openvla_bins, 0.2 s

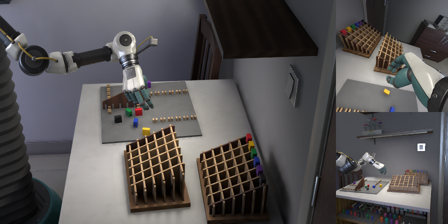R -65 -29 1772, 40 81 43, -5 49 -87, 16, tips 15 31 124, 24 62 125, 6 62 125, -10 40 66, -22 39 60. Base. Camera 1067, -1 -85 -53

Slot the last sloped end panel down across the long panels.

132 134 127 129 127 129 44 128 128 128 128 128 128 128 128 128 128 128 128 128 128 128 128 135 130
